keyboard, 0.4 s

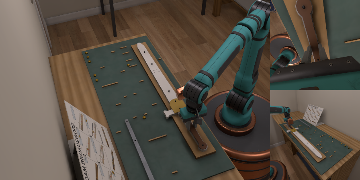R 201 1112 876, 0 100 0, -95 0 -33, 24. Base. Camera 1167, -4 70 71, 100 5 0

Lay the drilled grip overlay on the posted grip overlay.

> z15
